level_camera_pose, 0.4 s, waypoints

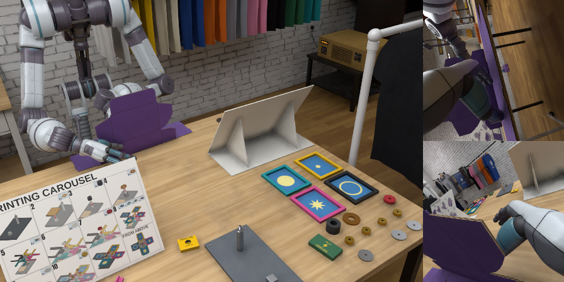R -375 835 1296, 76 48 44, 53 -7 -85, 114, tips 22 -14 152, 30 120 155, 6 121 154. L -395 890 1525, 87 42 -27, 28 2 96, 85, tips 21 -6 153, 25 -111 154, 6 -111 154. Base. Camera 907, -2 52 85, 100 4 0
R406709574576548544553493415114t500500500i500500500m500500500 L401722631587542473528502596085t500500500i500500500m500500500 B500500500

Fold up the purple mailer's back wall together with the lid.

R408709571577547543552492415069t500534506i500480502m500488500 L402724631587543475528499596084t500499500i505501500
